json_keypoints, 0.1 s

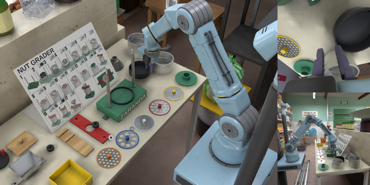R 545 -118 75, 0 0 -100, 99 -15 0, 22. Base. Camera -159 844 1091, 45 -55 -70, -78 -63 0
{"arm": {"points": [544.1, -118.3, 195.5, 523.7, -114.7, 75.4, 565.5, -121.1, 75.6]}, "base": [0.0, 0.0, 0.000]}

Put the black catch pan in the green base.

{"arm": {"points": [561.1, -125.8, 192.8, 540.6, -122.1, 72.8, 582.3, -128.5, 72.9]}, "base": [0.0, -0.2, 0.000]}
